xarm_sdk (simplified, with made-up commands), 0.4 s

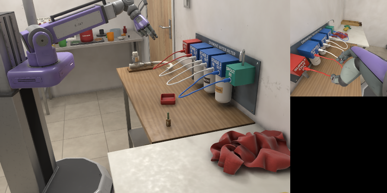R 606 222 1097, 52 18 -84, 22 -97 -7, 46, tips 15 17 122, 24 78 123, 6 78 123, -9 31 78, -19 32 70. Base. Camera 682 -1296 1415, -9 91 -41, 100 7 -6
arm.set_servo_cartesian([606.0, 221.5, 1096.7, -175.1, -32.8, 10.1])
arm.set_gripper_position(416)
arm.move_thumb(15.1, 17.3, 122.1)
arm.move_index(23.5, 77.8, 122.9)
arm.move_middle(6.3, 77.9, 122.8)
arm.move_ring(-9.0, 31.1, 78.0)
arm.move_little(-18.5, 32.2, 70.3)
base.move(0.0, 0.0, 0.0)

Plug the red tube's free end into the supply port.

arm.set_servo_cartesian([588.7, 220.8, 1135.6, -172.4, -41.1, 8.5])
arm.move_thumb(15.1, 17.3, 122.2)
arm.move_index(23.4, 78.1, 123.0)
arm.move_middle(6.3, 77.7, 122.7)
arm.move_ring(-9.1, 31.0, 77.7)
arm.move_little(-17.3, 31.8, 70.0)
base.move(0.2, 0.1, 0.0)
